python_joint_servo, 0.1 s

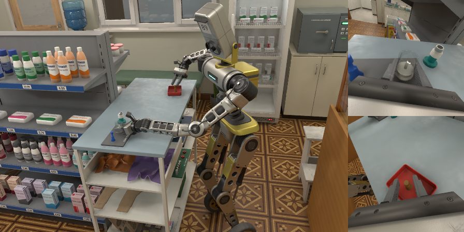R joints 87 138 -110 90 -36 68 -100, 133 -573 949, 64 37 -67, 50 -87 0, 36. L joints 46 -10 -47 49 -124 19 -32, 616 -179 911, 60 -74 -30, -77 -63 0, 43. Torso joints 439. Base. Camera 759 1317 1751, -27 -84 -47, -94 33 -5
right.servo_j([1.523, 2.417, -1.921, 1.573, -0.628, 1.179, -1.747])
right.gripper.move(0.036)
left.servo_j([0.796, -0.176, -0.813, 0.847, -2.163, 0.336, -0.553])
left.gripper.move(0.043)
torso.move(0.439)
base.move(0.000, 0.000, 0.000)

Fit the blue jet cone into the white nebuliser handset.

right.servo_j([1.473, 2.428, -1.847, 1.629, -0.618, 1.188, -1.701])
left.servo_j([0.797, -0.177, -0.814, 0.844, -2.159, 0.335, -0.556])
left.gripper.move(0.033)
